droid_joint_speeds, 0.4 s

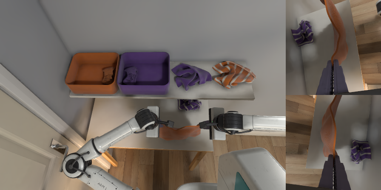R joints 129 20 -108 112 -74 62 -3, 423 11 1028, 30 20 -93, 95 -1 31, 3. L joints 109 65 -88 124 -81 82 -32, 424 214 1028, 30 -21 -93, -95 1 -31, 3. Torso joints 328. Base. Camera 61 202 1923, 51 11 -86, 6 -99 -8

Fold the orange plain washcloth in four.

[-0.01, 0.00, -0.02, 0.02, -0.03, -0.02, 0.02, 0.96, -0.02, 0.01, -0.01, 0.01, -0.02, -0.02, 0.00, 0.96, 0.000, 0.000, 0.000, 0.000]
